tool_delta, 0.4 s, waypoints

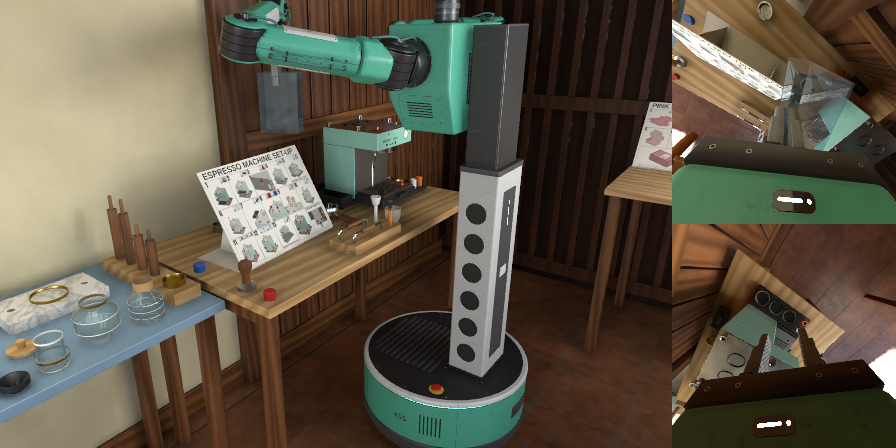R 240 224 2166, 0 100 0, 99 0 10, 40. L -190 156 1692, -1 100 0, 23 0 97, 3. Base. Camera 628, -1 35 94, 100 2 0

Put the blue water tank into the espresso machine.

R500500500500500500500 L428588544500499538497 B500500500
